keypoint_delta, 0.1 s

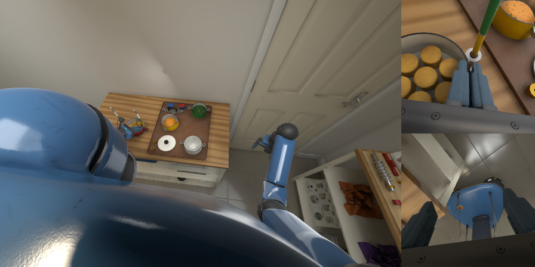R 339 727 311, -7 100 4, 83 8 -55, 94. L -418 833 525, 50 61 61, 77 0 -63, 7. Base. Camera 1755, 0 86 50, 100 0 0

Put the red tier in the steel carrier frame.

R500500500 L500500500515500488485500512 B500500500
